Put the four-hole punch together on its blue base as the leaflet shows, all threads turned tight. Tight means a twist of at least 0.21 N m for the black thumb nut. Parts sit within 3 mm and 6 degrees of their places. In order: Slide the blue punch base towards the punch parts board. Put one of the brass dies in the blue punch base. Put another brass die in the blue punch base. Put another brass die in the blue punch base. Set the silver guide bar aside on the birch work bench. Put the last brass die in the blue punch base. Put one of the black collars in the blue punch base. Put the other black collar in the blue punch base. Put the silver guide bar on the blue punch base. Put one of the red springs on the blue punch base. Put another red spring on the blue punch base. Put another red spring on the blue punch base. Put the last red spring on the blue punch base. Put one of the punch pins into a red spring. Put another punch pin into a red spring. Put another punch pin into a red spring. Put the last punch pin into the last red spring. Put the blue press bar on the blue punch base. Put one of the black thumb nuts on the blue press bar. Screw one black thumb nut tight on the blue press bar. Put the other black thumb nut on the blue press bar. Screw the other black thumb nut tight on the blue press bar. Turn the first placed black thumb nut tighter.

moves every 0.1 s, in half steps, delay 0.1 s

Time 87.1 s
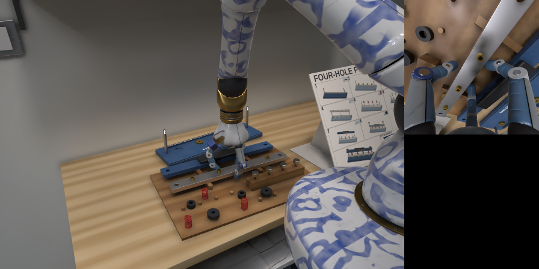C526 R517613425500600500459500591058t500463646i532518646m468519647e525485377

Rm505497500
Rt500505500i496498500m505497500
Ri496498500m505498500
Rt500502500m505497500
Rt500499500i496498500m500499500
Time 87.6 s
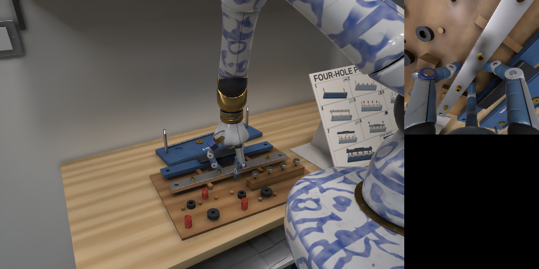C526 R517612425500600500459500591044t500469647i526515646m475515647e525485377

Ri496498500m499500500
hold
Ri496497500
Ri496497500
Ri496497500
Ri495496500
hold
Ri497497500
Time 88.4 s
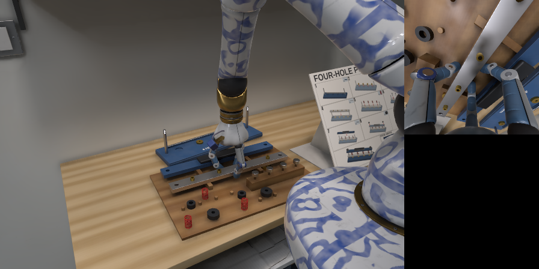C526 R517612425500600500460500591042t500468647i521514647m475515647e525485377

Rt500510497i489492494m512493495
Rt500519493i479486487m523487489
Rt500526489i473481480m528483483
Ri480482485m519485488
Rt500528487i488482490m509486493
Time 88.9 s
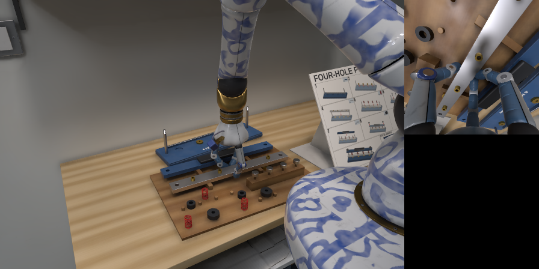C526 R517613425500600500459500591021t500469646i505510641m492511640e525485377

Rt500526489i486484489m512487491
Ri486484488
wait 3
R502498501
hold
hold
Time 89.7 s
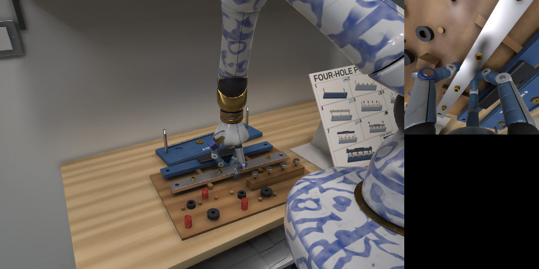C526 R517613425500600500459500591021t500469646i504511641m492511641e525485377

R500498500
hold
R500496500
R500488500
R498480499
R493468497500496500500
R483456493498488499500
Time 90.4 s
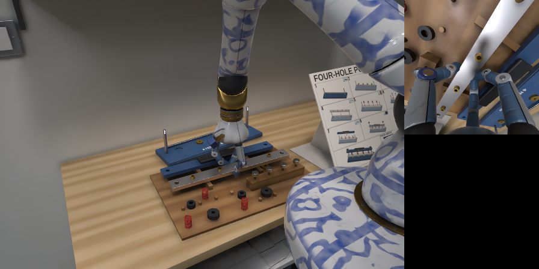C526 R517611425500600501460499591021t500469646i504511641m492511641e526483376

R464452488498480499500
R446456483500474500500e493490463
R431460479500468500500
R426464475500466500500
R424466475500466500500
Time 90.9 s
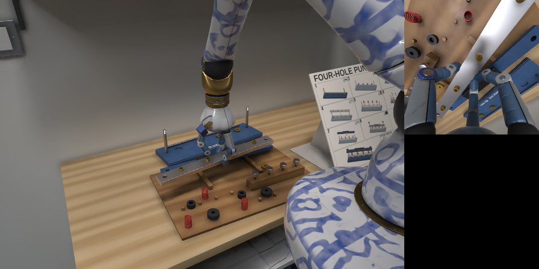C526 R506599421500600500442500582021t500469646i504511641m492511641e526479367

R423468476500468500500
R423472476500466500500
R421476476500466500500
R420480475500466500500
R418484474499466502500
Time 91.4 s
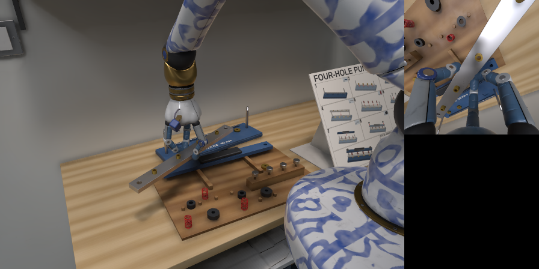C526 R485592415500600500419500559021t500469646i504511641m492511641e523480362

R418490472499466502500i488483488m513486490e473526492
R420496475500466500500
R420504475500466500500
R421514476499466502500
R428530476499466502500
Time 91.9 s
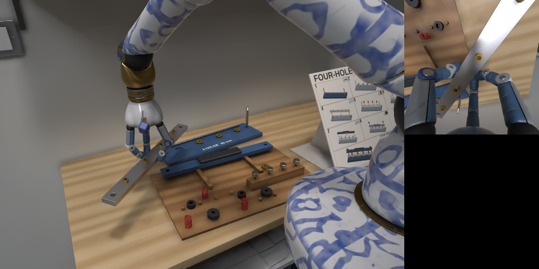C526 R463591408501600500405501531021t500469646i504510641m492510641e515489360

R435544479499466502500
R448558484499468502500
R462568487499468502500
R479566494501472503500
R490558498501476503500
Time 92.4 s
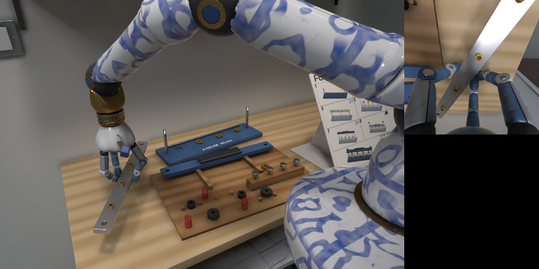C526 R447602403501600500400501502021t500469646i504510641m492510641e507504364

R498544499499486502500
R500532500500494500500
R502520501i488482487
R502512501
R502508501
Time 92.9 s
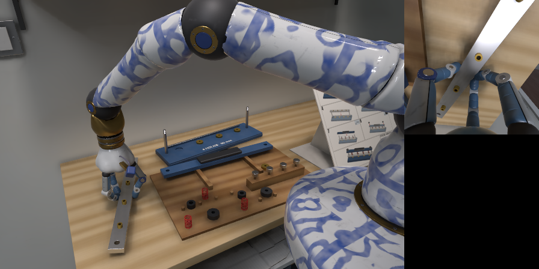C526 R445616402501600500401501487021t500469646i504510641m493510641e504512366

R500506500
R500502500
hold
hold
R500504500t500514496i493492495m506493496
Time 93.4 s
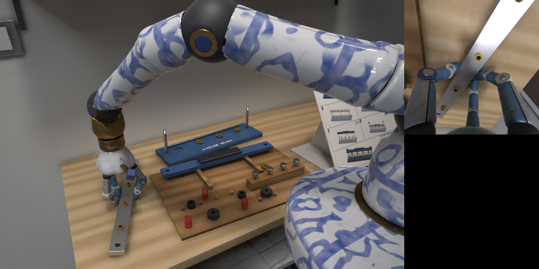C526 R445617402501600500401501487021t500469646i504510641m493510641e504513366

Rt500500499i499500500m501500500
Rt500499500i501500500m499500500
Rt500498500i501500500m499500500
Rt500498500i502500499m498500499
Rt500497500i502500499
